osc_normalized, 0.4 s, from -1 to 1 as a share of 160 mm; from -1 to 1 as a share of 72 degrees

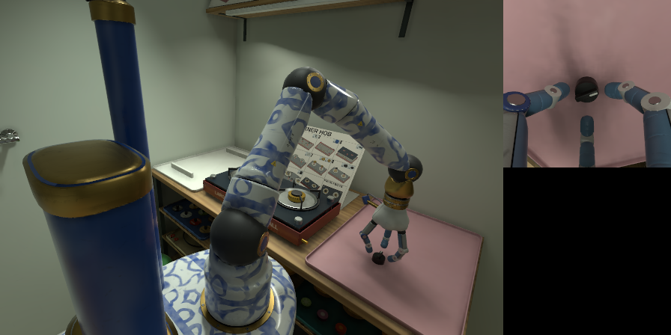R 471 -161 46, 0 -1 -100, 61 -80 1, 47, tips 0 -32 147, 27 16 147, -27 16 147. Base. Camera -220 -291 527, 67 64 -38, 70 -71 4

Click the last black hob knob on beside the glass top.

[0.003, 0.002, -0.146, 0.000, 0.003, 0.001, 0.34, 0.000, 0.000, 0.000, 0.000, 0.000, 0.000, 0.000, 0.000, 0.000, 0.000, 0.000, 0.000]
